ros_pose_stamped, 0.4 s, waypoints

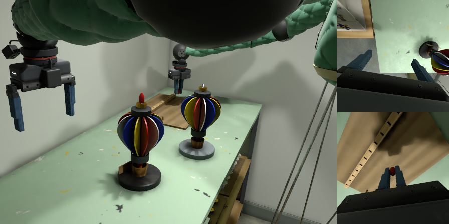R 858 -297 96, 1 -1 -100, -36 -93 0, 15. L 580 619 291, 0 0 -100, 0 -100 0, 110. Base. Camera 15 948 547, 55 -76 -35, -80 -60 6
right_pose: {position: {x: 0.8578, y: -0.2969, z: 0.0957}, orientation: {x: 0.983, y: -0.182, z: 0.007, w: 0.001}}
right_gripper: {position: 0.0150}
left_pose: {position: {x: 0.5795, y: 0.6194, z: 0.2911}, orientation: {x: 1.000, y: -0.002, z: -0.002, w: 0.002}}
left_gripper: {position: 0.1100}
base: {forward: 0.0000, left: 0.0000, turn_left: 0.000}

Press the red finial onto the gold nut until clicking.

right_pose: {position: {x: 0.7498, y: -0.1869, z: 0.1714}, orientation: {x: 0.983, y: -0.182, z: 0.001, w: 0.002}}
right_gripper: {position: 0.0001}
left_pose: {position: {x: 0.5793, y: 0.6194, z: 0.2911}, orientation: {x: 1.000, y: -0.002, z: -0.002, w: 0.001}}
